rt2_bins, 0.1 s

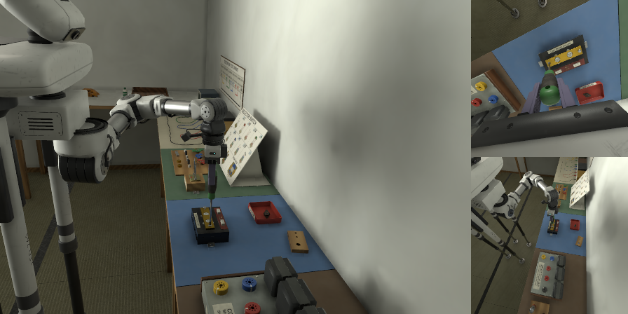R 591 107 229, 2 -1 -100, 8 100 -1, 31. Base. Camera 491 -907 709, 16 92 -37, 99 -14 7

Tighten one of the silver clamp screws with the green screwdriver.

0 128 128 129 128 128 128 205 128 128 128
